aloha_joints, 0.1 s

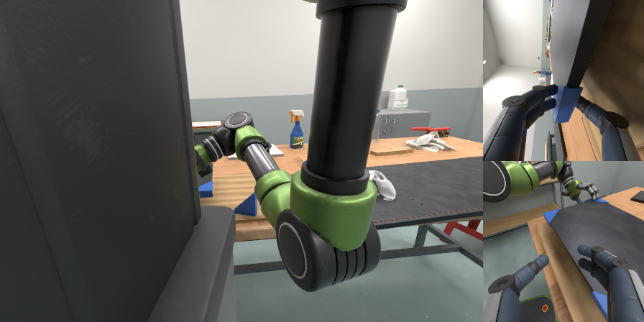R joints -25 -4 116 70 -105 38, 363 128 143, 17 84 -52, 98 -20 1, 43, tips 0 -31 145, 12 29 146, -12 29 146. L joints 43 25 68 37 -102 -98, 567 409 76, 47 -85 -22, -14 17 -98, 17, tips 0 18 144, 12 -16 146, -12 -17 146. Torso joints 662. Base. Camera -174 -141 367, 94 12 -31, 11 -99 -3
[0.754, 0.428, 1.183, 0.640, -1.775, -1.717, 0.14, 0.000, 0.018, 0.144, 0.012, -0.016, 0.146, -0.012, -0.017, 0.146, -0.437, -0.068, 2.019, 1.226, -1.838, 0.666, 0.34, 0.000, -0.031, 0.145, 0.012, 0.029, 0.146, -0.012, 0.029, 0.146, 0.662, 0.000, 0.000, 0.000]

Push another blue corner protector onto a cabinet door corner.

[0.753, 0.426, 1.185, 0.640, -1.776, -1.718, 0.03, 0.000, 0.019, 0.144, 0.012, -0.015, 0.146, -0.012, -0.016, 0.146, -0.437, -0.069, 2.019, 1.227, -1.838, 0.666, 0.35, 0.000, -0.032, 0.145, 0.012, 0.030, 0.146, -0.012, 0.030, 0.146, 0.662, 0.000, 0.000, 0.000]
